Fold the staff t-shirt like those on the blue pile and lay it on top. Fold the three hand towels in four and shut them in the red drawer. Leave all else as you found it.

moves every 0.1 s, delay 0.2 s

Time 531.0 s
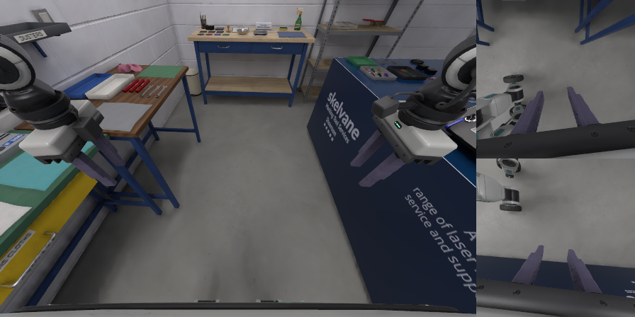C548 R581585316500600506508494600051e633536261 L421585314500600506491494599051e370525256 E500548

B548500500
B553500500
B558500500
B562500500
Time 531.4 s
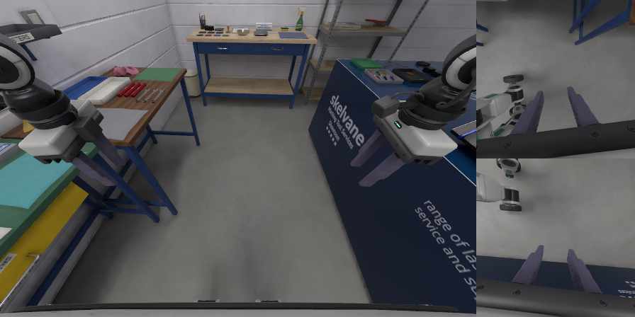C548 R581585316500600505508495600051e633536264 L421585314500600506491494599051e370525259 E500548

B566500500
B568500500
B569500500
B569500500
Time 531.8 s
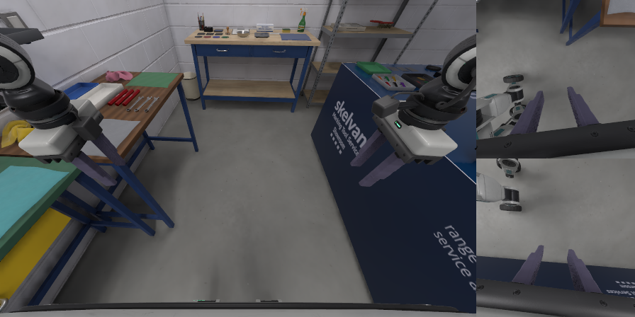C548 R581585316500600505508495600051e633536261 L421585314499600506491494599051e370525256 E500548

B569500500
B568500500
B565500500
B561500500
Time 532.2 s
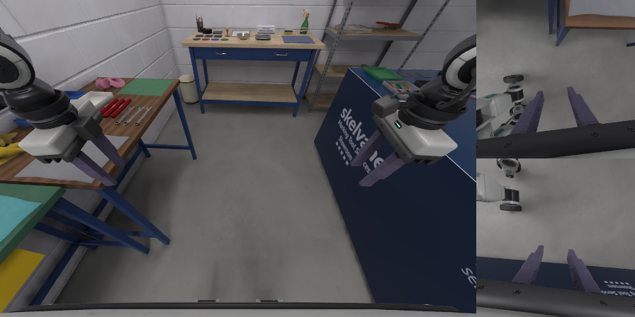C548 R581585316500600505508495600051e633536261 L421585314499600506491494599051e370525256 E500548

B557500500
B552500500
B546500500
B539500500
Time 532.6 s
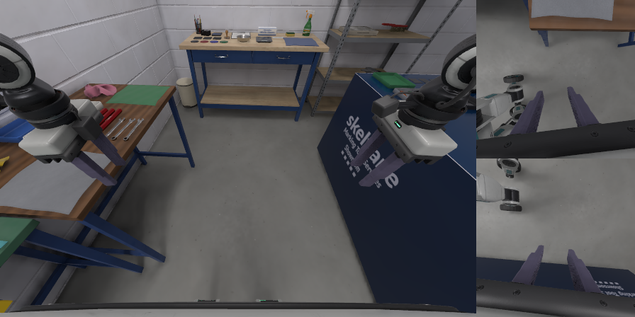C548 R581585316500600505508495600051e633536261 L421585314499600505491495599051e370525256 E500548

B532500500
B525500500
B517500500
B509500500
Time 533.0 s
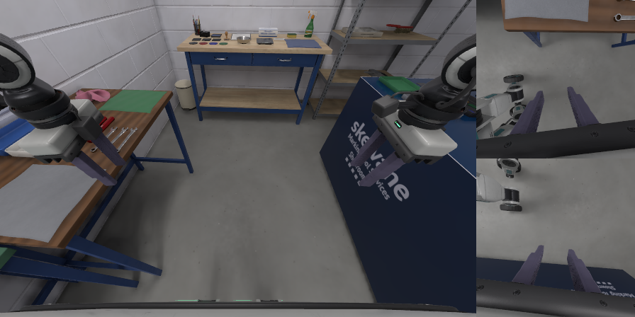C548 R581585315500600505508495600051e633536261 L421585314499600505491495599051e370525256 E500548

B504500502
B504500507
B507501514
B512501522
